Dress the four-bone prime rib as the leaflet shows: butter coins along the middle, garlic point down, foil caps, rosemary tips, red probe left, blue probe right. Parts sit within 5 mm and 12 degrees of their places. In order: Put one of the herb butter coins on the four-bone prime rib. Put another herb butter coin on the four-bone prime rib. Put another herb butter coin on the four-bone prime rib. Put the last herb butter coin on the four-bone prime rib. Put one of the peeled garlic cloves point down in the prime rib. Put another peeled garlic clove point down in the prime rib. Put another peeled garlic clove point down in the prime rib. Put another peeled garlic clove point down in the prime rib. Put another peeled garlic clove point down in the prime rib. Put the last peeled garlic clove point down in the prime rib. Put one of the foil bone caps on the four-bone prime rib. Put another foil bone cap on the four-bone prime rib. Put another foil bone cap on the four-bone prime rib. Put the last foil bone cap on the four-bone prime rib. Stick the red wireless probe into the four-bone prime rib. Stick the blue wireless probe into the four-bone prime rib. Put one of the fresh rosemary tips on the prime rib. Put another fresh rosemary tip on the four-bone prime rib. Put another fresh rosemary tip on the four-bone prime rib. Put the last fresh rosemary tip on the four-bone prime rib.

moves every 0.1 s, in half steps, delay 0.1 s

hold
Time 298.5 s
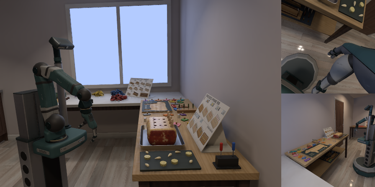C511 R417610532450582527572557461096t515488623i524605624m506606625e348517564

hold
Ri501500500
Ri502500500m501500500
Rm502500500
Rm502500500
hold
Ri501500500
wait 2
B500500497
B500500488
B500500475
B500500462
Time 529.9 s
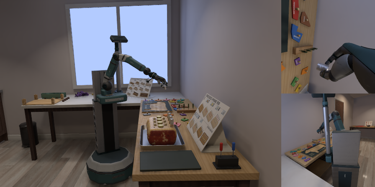C511 R553575720527564428594500535010t515530625i516565626m506544571e440500778

B500500427
B500500431
B500500437
R500500500 B500500443
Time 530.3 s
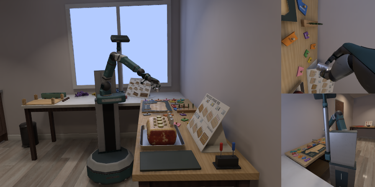C511 R531575690511564424599500514010t515530625i516565626m506544571e433500771

B500500448
B500500455
R500498500 B500500463
B500500471
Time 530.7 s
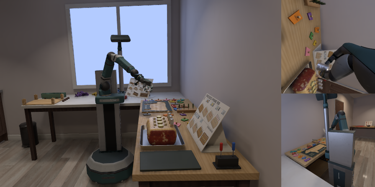C511 R512575673500564424600500499010t515530625i516565626m506544571e428500767

R501500503 B500500478
B500500486
B500500494
B502500499
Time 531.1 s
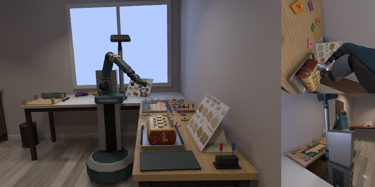C511 R504575667495565424600500494010t515530625i516565626m506544571e426500766

B506500500
R501500498 B512500500
B517500500
B521500500
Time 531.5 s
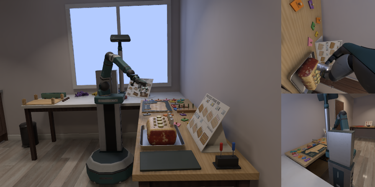C511 R504575663495564424600500494010t515530625i516565626m506544571e425500761

B526500500
B531500500
B535500500
B539500500
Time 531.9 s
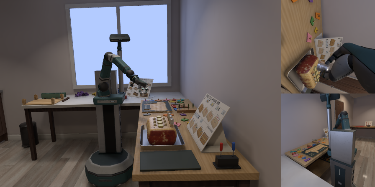C511 R504575651495564424600500494010t515530625i516565626m506544571e425500749

B544500500
B548500500
B551500500
B554500500
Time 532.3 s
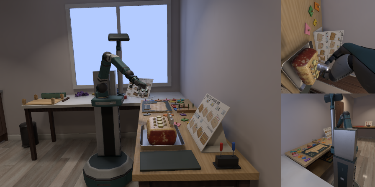C511 R503575632495564424600500494010t515530625i516565626m506544571e424500728

B558500500
B562500500
B565500500
B566500500
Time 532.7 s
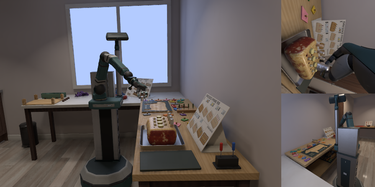C511 R501575606495564424600500494010t515530625i516565626m506544571e422500702

B568500499
B571500499
B573500500
B574500500
